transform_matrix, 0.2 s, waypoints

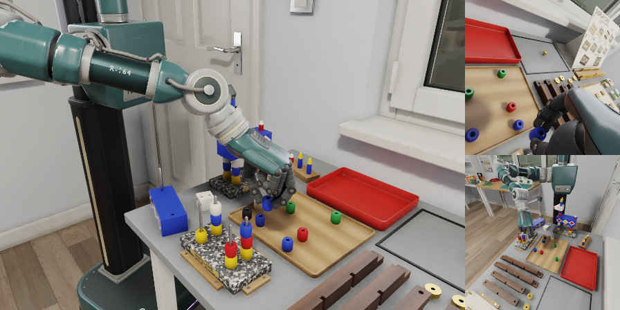R 608 -146 123, 1 1 -100, 91 40 2, 14, tips 16 32 124, 23 60 125, 6 61 126, -10 42 56, -22 41 51. Camera 876 -627 457, -53 74 -41, 82 58 -1
matrix: -0.405 0.914 0.011 0.608 0.914 0.404 0.014 -0.146 0.009 0.016 -1.000 0.123; gripper: 0.014; thumb: 0.016 0.032 0.124; index: 0.023 0.060 0.125; middle: 0.006 0.061 0.126; ring: -0.010 0.042 0.056; little: -0.022 0.041 0.051

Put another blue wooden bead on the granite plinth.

matrix: -0.240 0.971 0.004 0.599 0.971 0.240 0.013 -0.183 0.011 0.007 -1.000 0.138; gripper: 0.000; thumb: 0.016 0.044 0.121; index: 0.023 0.057 0.123; middle: 0.006 0.053 0.122; little: -0.021 0.041 0.052
